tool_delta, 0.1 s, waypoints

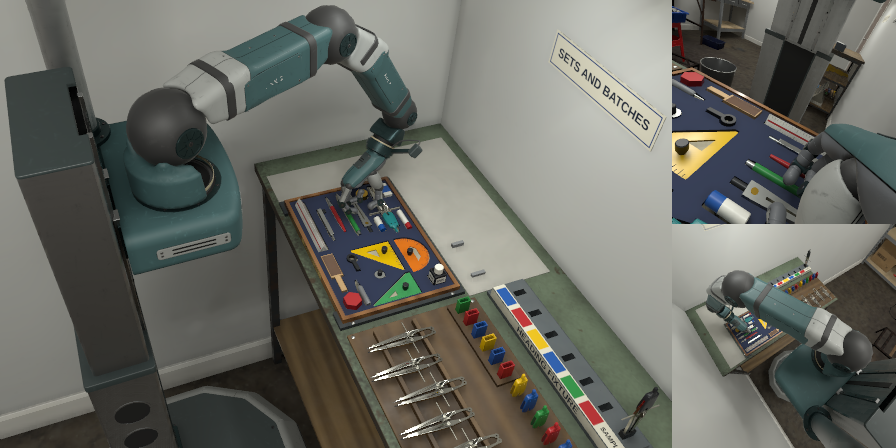R 92 1044 1109, 13 94 -31, -93 1 -38, 13, tips 18 28 106, 17 66 108, 7 44 72. Base. Camera 1893, 2 70 72, 100 -3 0

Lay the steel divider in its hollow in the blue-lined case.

R515498456500500500535t497474518i498524517m500500502 B500500500
